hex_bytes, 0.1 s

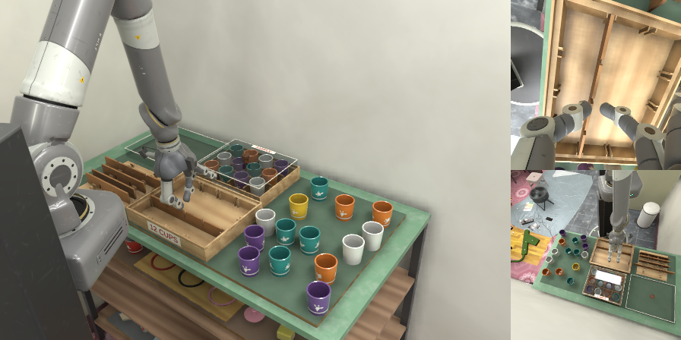R -235 736 1063, 5 99 10, 47 -11 88, 11, tips 0 -18 176, 30 116 165, 0 16 178, -30 116 165. Base. Camera 835, -2 52 85, 100 5 0

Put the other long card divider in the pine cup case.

8D08818117F183F5E1EDC800800800800800800800800800800800800800800800
